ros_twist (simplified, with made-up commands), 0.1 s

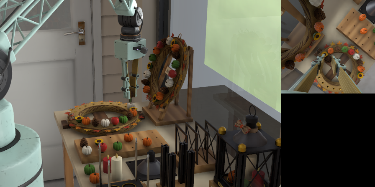R 756 -614 142, -3 1 -100, -51 86 2, 29. Base. Camera -1123 -54 858, 89 -29 -35, -31 -95 1

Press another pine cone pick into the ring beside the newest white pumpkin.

twist: {linear: {x: 0.203, y: -0.014, z: -0.025}, angular: {x: 0.03, y: 0.02, z: -0.19}}
gripper: {position: 0.000}
cmd_vel: {linear: {x: 0.000, y: 0.000}, angular: {z: 0.00}}
